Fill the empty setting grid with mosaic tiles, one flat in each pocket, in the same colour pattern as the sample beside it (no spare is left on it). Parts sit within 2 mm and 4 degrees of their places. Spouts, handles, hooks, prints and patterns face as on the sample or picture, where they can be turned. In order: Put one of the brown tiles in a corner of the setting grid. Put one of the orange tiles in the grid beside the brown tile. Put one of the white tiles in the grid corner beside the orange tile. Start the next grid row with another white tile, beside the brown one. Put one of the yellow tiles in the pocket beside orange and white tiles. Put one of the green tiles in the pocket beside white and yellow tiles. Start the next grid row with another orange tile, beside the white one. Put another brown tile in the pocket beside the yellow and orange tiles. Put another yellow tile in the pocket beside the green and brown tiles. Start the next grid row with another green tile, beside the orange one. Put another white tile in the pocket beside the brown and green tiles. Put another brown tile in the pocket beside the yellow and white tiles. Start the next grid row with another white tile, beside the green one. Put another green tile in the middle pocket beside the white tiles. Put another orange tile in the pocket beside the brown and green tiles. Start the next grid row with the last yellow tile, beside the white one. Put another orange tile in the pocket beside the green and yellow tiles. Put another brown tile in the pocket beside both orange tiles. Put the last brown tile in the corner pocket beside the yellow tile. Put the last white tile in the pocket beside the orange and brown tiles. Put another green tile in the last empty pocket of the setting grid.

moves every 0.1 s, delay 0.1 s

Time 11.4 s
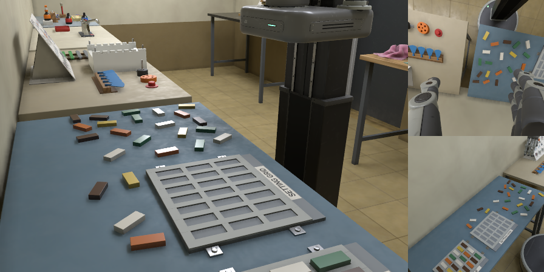C521 R446504578500600500548500412152t500408676i530590678m500590678r470590678e539403571

hold
Ri500503499r500503499
Ri500513494r500513494
Ri500521490r500521490
Ri500528482r500528482
Ri500521485r500521485
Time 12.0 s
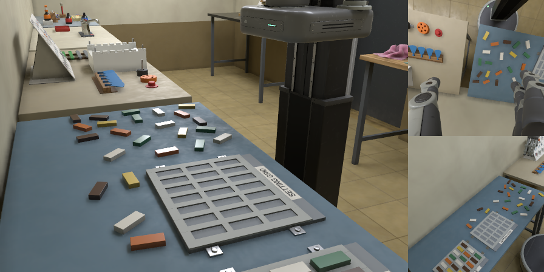C521 R446504578500600500548500412152t500408676i530611668m500590678r470611668e539403571

Ri500512490r500512490
hold
Ri500508494r500508494
Rt500501500i500507494m500499500r500507494
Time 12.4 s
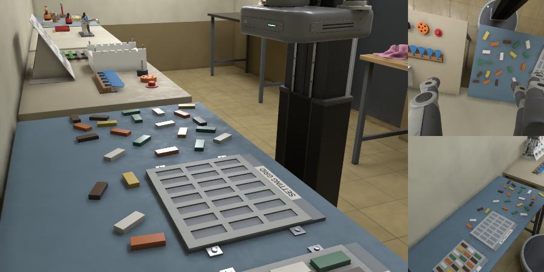C521 R446504578500600500548500412152t500407676i530619662m500590678r470619662e539403571

R500498499t500509500m500491500
R500495498500501500500t500512500m500488500
R500493491500504500500t500511500m500489500
R500492481500508500500t500509499m500490499
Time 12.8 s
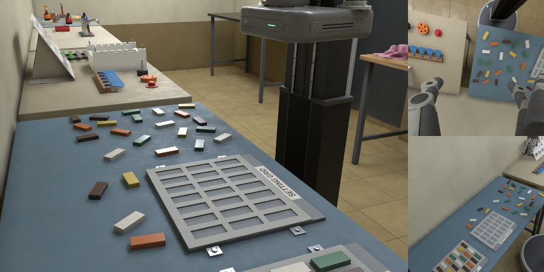C521 R446502577500600500545500411137t500418676i530625657m500579679r470625657e540403570

R500495470500511500500t500508499m500489499
R500501460500513500500t500507500m500489500
R500505456500514500500t500507500m500488500
R500508456500514500500t500507500m500488500
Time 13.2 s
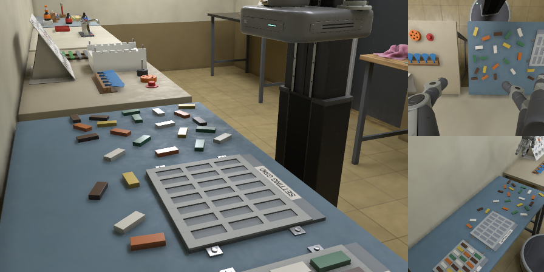C521 R446502560500600500527500404117t500426676i530625657m500566678r470625657e540402566

R501510456499514500500t500507500m500488500
R500512456499514500500t500508500m500488500
R500513457499514500500t500508500m500488500
R500513457499513500500t500509500m500488500
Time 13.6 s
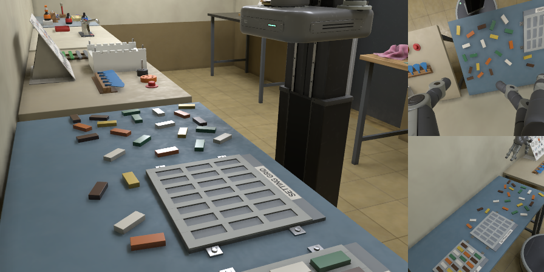C521 R446507543500600500508500400097t500433676i530625657m500553678r470625657e537403565

R501514457500513500500t500510500m500488500
R500515458500514501500t500510500m500488500
R500517458499514501500t500510500m500488500
R500517458499514500500t500509500m500488500e479508496
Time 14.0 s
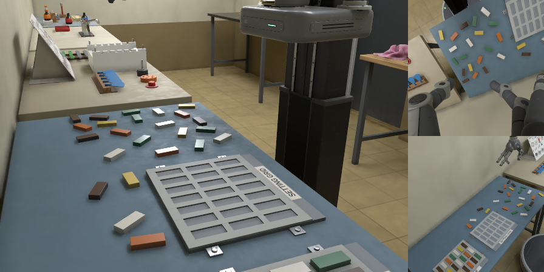C521 R446513524500600500486500401073t500443676i530625657m500540678r470625657e530405563

R500517459499514500500t500510500m500488500e477509495
R500518459499514501500t500511500m500488500
R500519459499514501500t500512500m500495500
R501520460499514500500t500512500m500495500
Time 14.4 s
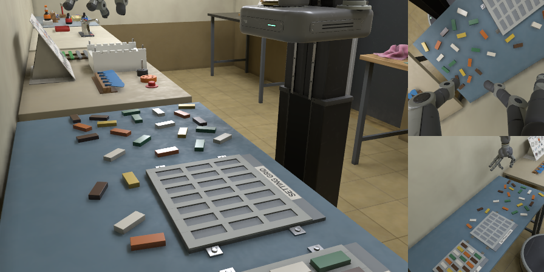C521 R446521505500600500465500406049t500454676i530625657m500526678r470625657e519409559

R500521461499514500500t500513500m500496500
R500522461499514501500t500513500
R500522461500514501500t500513499
R500523461500513501500t500504499m500494499
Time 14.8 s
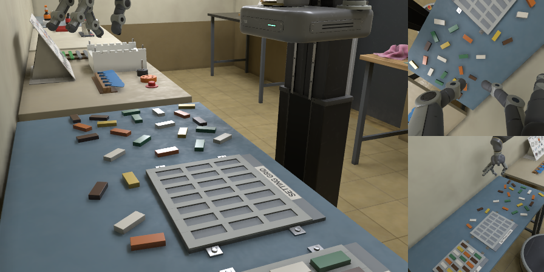C521 R446532486500600500443500418029t500469676i530625657m500521678r470625657e507416548

R500524462499513501500t500512496i500497503m500481493r500497503
R500525463499514501500t500502499i500500499m500498499r500500499
R500526464499514501500t500510497i500498502m500491496r500498502
R500527465499514501500t500501502i500502498m500511504r500502498
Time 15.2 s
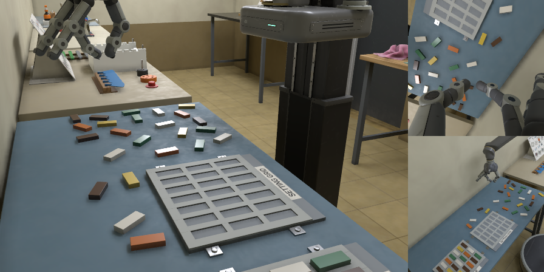C521 R446542471500600500428500430012t500476674i530623659m500511675r470623659e501422539

R500529466499514501500
R500530467499514501500e486524474
R500531468499514501500i500502498r500502498
R500532469499514501500
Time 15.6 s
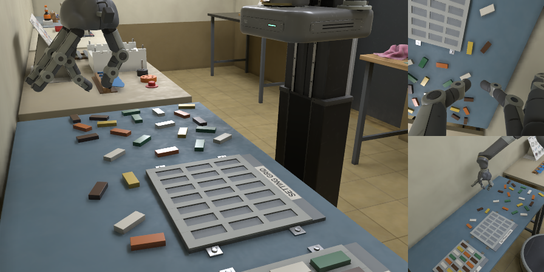C521 R446557454499600500413499450020t500477676i530622660m500520678r470622660e493435524

R500534471499514500500m500501500
R500536473499514500500
R499537477500513501500
R500539479500513501500
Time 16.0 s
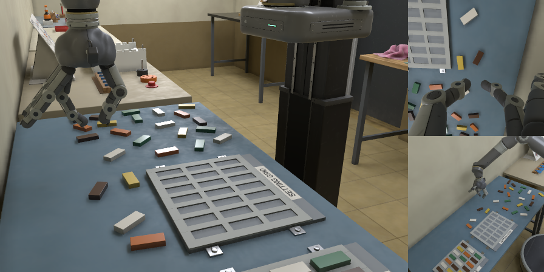C521 R446571443499600500405499468021t500477676i530622659m500521678r470622659e491445514

R501539483499514501500
R500537488499514501500
R499531493499514501500
R500524496499514501500
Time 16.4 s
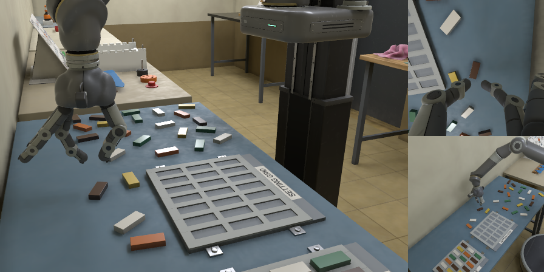C521 R447590436499600500400499491021t500477676i530622659m500521678r470622659e489460502

R500517499499512501500
R500511499500508501500e498508498
R500507500500505500500e498506499
R499504500e499502501
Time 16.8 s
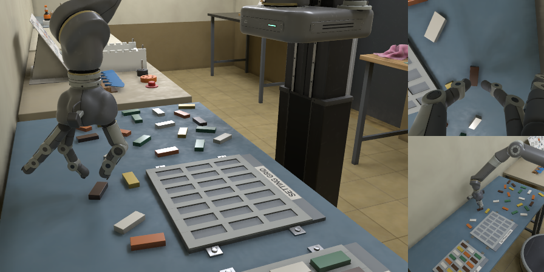C521 R446596435498600501400498506021t500477676i530622659m500521678r470622659e489465500

hold
hold
hold
R501501500t500502500i500502498m500499500r500502498
R501507500t500506500m500494500
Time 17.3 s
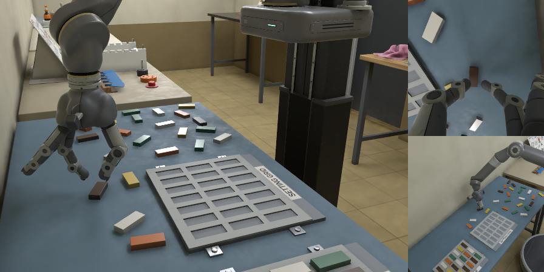C521 R447596435498600500400498506021t500477676i530622659m500521678r470622659e489465500

R502512500
R501512500t500506500i500503497m500494500r500503497
R500509500t500506500m500494500
R500505501t500506500m500494500
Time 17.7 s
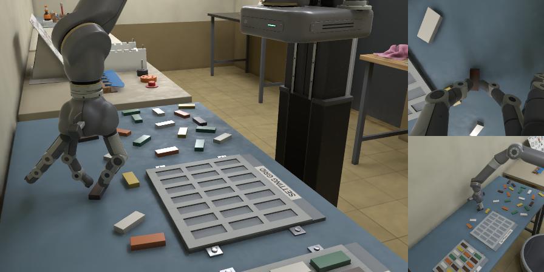C521 R447600435498600500400498506009t500483676i530621660m500515678r470621660e488467499

R500502501t500506500m500494500
Rt500506500m500494500
Rt500502499m500496498
R500502500t500504498i500501499m500492496r500501499
Rt500507496i500497502m500488494r500497502
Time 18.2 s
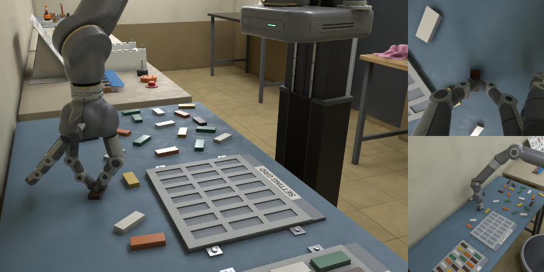C521 R447601435498600500400498506001t500487677i530621660m500511679r470621660e488468499

Ri500493505m500487494r500493505
Ri500493506r500493506
R500500500i500495503r500495503
R501497500500501500500i500498501r500498501
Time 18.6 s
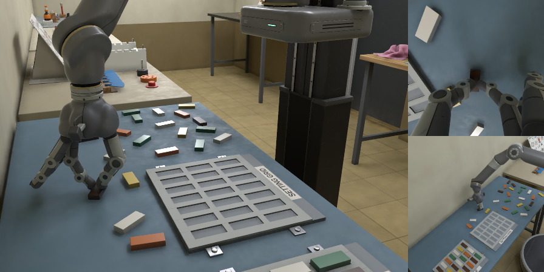C521 R447601435498600500400498506001t500487676i530611668m500511679r470611668e488468499

R503491498500503500500i500497502r500497502
R506485496500506501500i500493504r500493504
R514482491501510501500
R522481486501513501500i500496502r500496502
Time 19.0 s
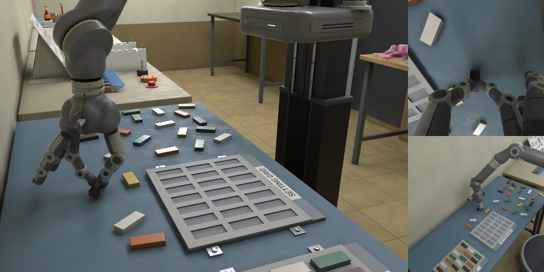C521 R449597434498600500401498513001t500487676i530606671m500511679r470606671e491463498

R527483482501515501500i500496502r500496502
R530486481501517500500i500496502r500496502
R531489480501517500500
R532492479501517501500i500496502r500496502
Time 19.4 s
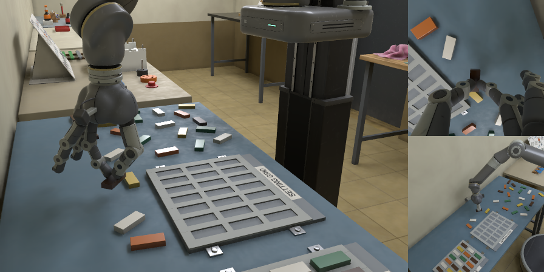C521 R460590427497600502406497534001t500487676i530601674m500511679r470601674e498459493

R532494479501517501500
R532495479501516500500
R531497479501516500500i500498501r500498501e519502485
R532498479501517500500e519504485
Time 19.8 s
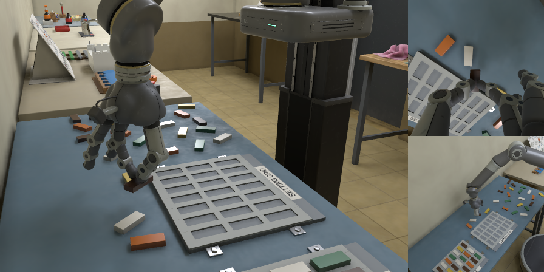C521 R476587416497600505420495559001t500487676i530598675m500511679r470598675e510457483

R532500479501517501500e519506484
R532501479501517501500e520507484
R532502479501517500500
R532504480501516500500
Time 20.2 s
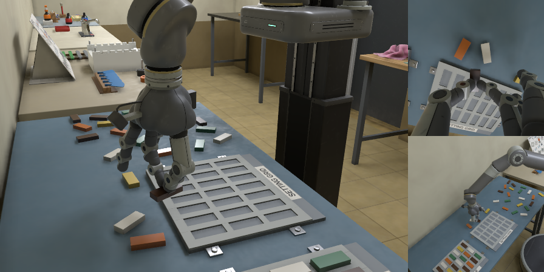C521 R488587408497600507436493577001t500487676i530597676m500511679r470597676e517459478

R530508481501515500500
R527510482501514500500
R520511486501511500500
R514511490500508500500
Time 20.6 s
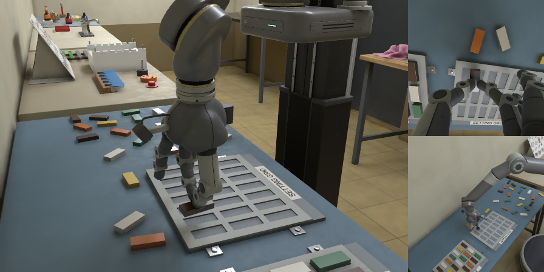C521 R503591399500600509458491590001t500487676i530597676m500511679r470597676e527467470

R507509496
R502506499499502500500
R500503500
hold
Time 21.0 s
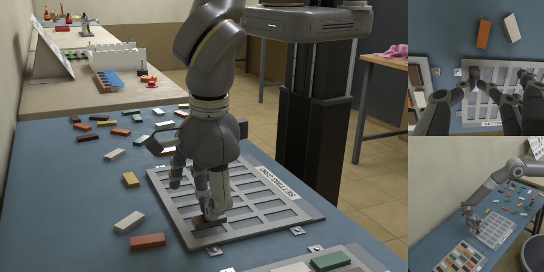C521 R506594397500600509464491593001t500487676i530597676m500511679r470597676e528470469

hold
hold
R500504500
R500508499
R500508499
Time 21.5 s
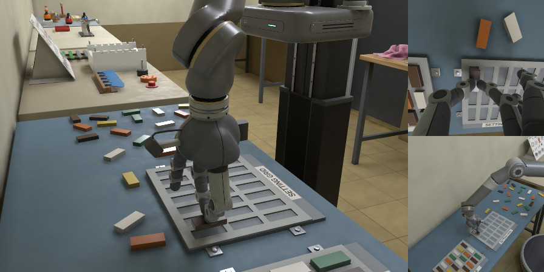C521 R506595397500600509464492593001t500487676i530597676m500511679r470597676e528470469

R500505499
R500504500
R499502499499500500500
R499501500496500500500
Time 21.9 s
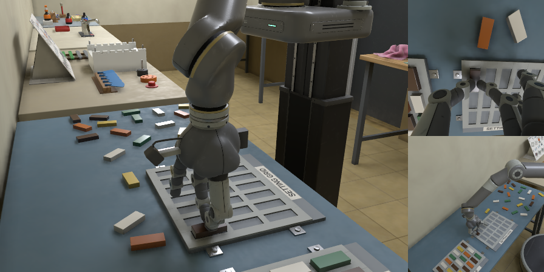C521 R506598397500600509464492593001t500487676i530597676m500511679r470597676e528473468

R500501502494500500500
R500501503494500500500
R501501502496500500500
R501500502498500500500
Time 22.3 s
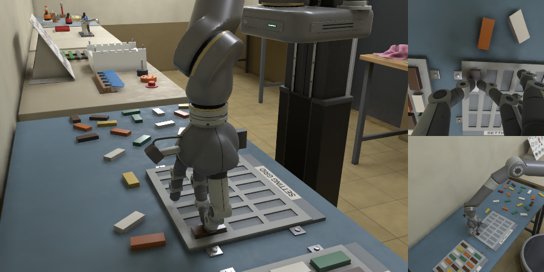C521 R506599397500600502464498593001t500487676i530597676m500511679r470597676e526468470

R500500501
hold
hold
hold
hold
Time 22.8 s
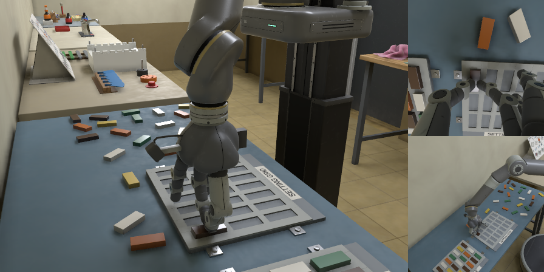C521 R506599397500600500464500593001t500487676i530597676m500511679r470597676e526467471

Rt500506497i500502499m500490495r500502499
Rt500500498i500513493m500498497r500513493
Rt500493499i500517490m500507499r500517490
Rt500490500i500523484m500510500r500523484
R500499500t500490501i500518487m500511501r500518487
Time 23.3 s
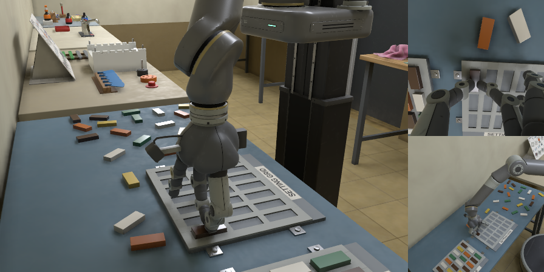C521 R506599397500600500464500593005t500484675i530609669m500513677r470609669e526467471

Rt500494501i500513490m500506501r500513490
hold
hold
R500498500
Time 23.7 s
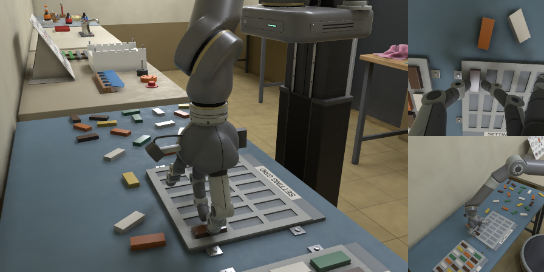C521 R506599397500600500464500593021t500477676i530624658m500521678r470624658e526467471

R500495500500501500500
R498489500500502500500
R495481500500503500500
R488477498501503500500
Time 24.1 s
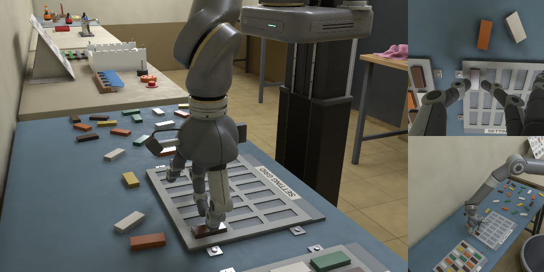C521 R505596397500600500466500594021t500477676i530624658m500521678r470624658e526465471

R478477496501503500500
R470485494
R465494494500502500500
R464504494501503500500
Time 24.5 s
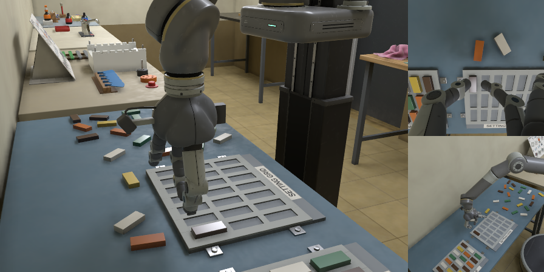C521 R495587395500600501469499595021t500477676i530624658m500521678r470624658e524464473

R466511494501503500500
R474516495500503500500
R483516496499503501500
R491512498500502501500
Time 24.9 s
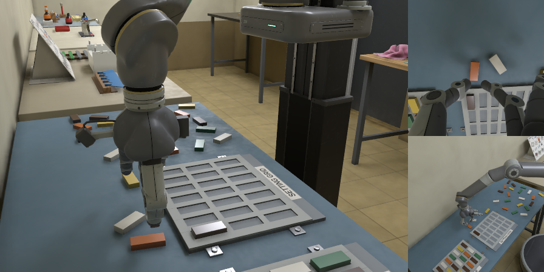C521 R481592393500600502474498597021t500477676i530624658m500521678r470624658e518477471

R496508499
R499505499
R500502500499501500500
hold
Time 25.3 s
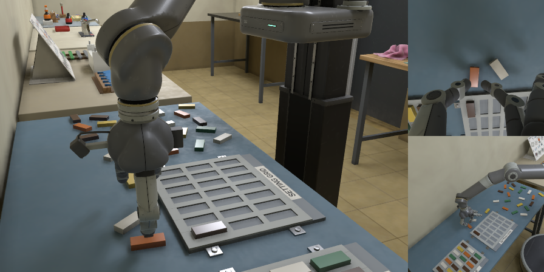C521 R480596392500600502476498597021t500477676i530624658m500521678r470624658e517483471

R500500500
hold
hold
hold
R500506500t500505500m500495500
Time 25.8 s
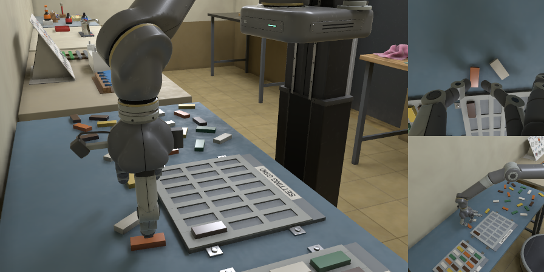C521 R480596392500600502476498597021t500477676i530624658m500521678r470624658e517482471

R500512500
R500513500t500505500m500495500
R500509500t500505500m500495500
R500505500t500505500m500495500
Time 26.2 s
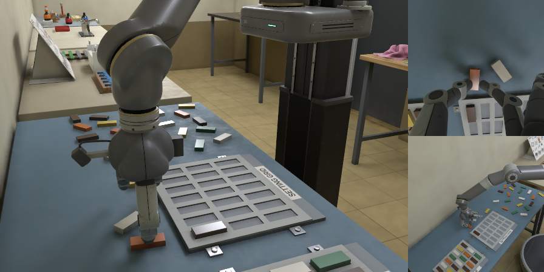C521 R480600392500600502476498597012t500481676i530624658m500516678r470624658e517486470

Rt500505500m500495500
Rt500505500m500495500
Rt500505500m500495500
Rt500505500m500499500
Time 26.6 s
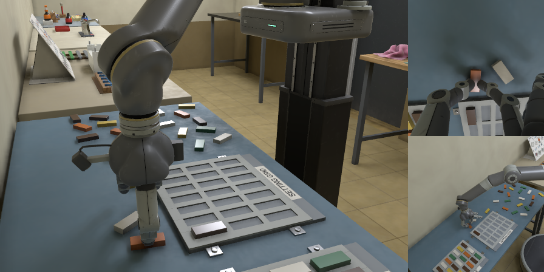C521 R480601392500600502476498597003t500486676i530624658m500512679r470624658e517487470

Rt500501499i500501499m500496498r500501499
Rt500504498i500499501m500492496r500499501
Rt500506496i500494505m500487494r500494505
R500499500i500491508m500487494r500491508
R501496500t500507497i500491507r500491507
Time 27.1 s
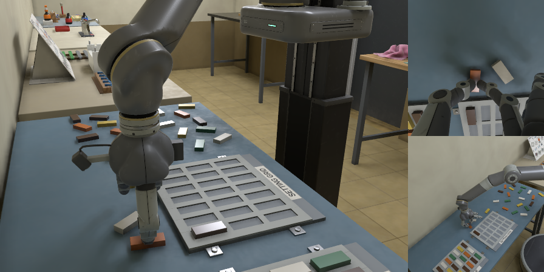C521 R480601392500600502476498597001t500487676i530620661m500511679r470620661e517487470

R503489501501499500500i500492506r500492506e499491502
R507483502502498500500i500493505r500493505
R517478505502498500500
R529478507501497500500
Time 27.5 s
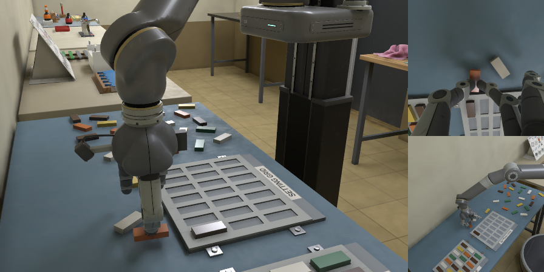C521 R482596392500600503474497597001t500487676i530608670m500511678r470608670e517483471

R539480510501497499500
R546485513502498499500
R550492514502497500500
R550497514502497500500
